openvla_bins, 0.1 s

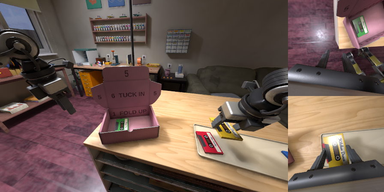R 302 110 356, 8 61 79, 98 8 -16, 63. L -280 46 354, 9 80 60, 86 24 -45, 40. Base. Camera 1168, 0 -88 -48

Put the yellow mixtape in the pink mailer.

108 124 133 128 123 126 140 128 128 128 128 128 128 92 128 128 128
